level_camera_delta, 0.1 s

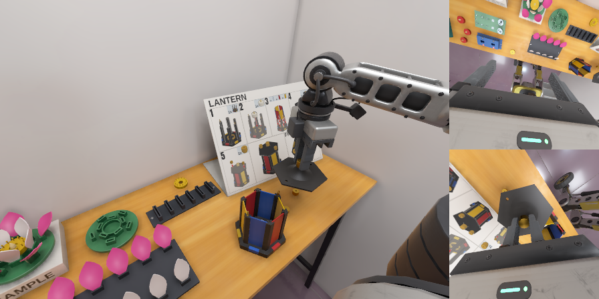R 185 304 406, 0 100 0, 15 0 -99, 21. L -336 13 103, 0 100 0, 78 0 63, 110. Base. Camera 482, 0 55 83, 100 0 0

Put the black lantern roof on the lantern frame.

R457501468499501500479 L500500500 B500500500
